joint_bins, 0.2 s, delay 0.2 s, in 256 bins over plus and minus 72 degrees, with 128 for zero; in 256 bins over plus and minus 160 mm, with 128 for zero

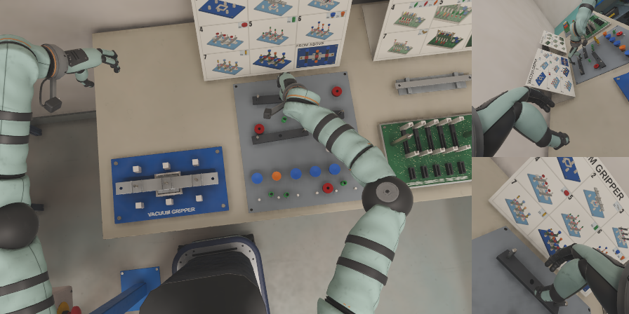R joints 76 57 -90 71 76 -45 65, 640 -309 59, -1 0 -100, 100 -8 -1, 38, tips 13 14 104, 20 64 106, 5 64 105. L joints 91 31 -43 36 118 -94 -12, 663 122 296, 0 0 -100, -49 87 0, 50, tips 13 -8 105, 20 -71 106, 5 -71 106. Torso joints 300. Base. Camera 308 -125 1042, 17 -2 -99, -15 -99 0

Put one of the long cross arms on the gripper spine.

127 127 128 127 128 129 127 121 128 128 128 128 128 128 128 128 128 128 128 128 127 128 128 128 158 128 128 128 128 128 128 128 128 128 128 128 128 128
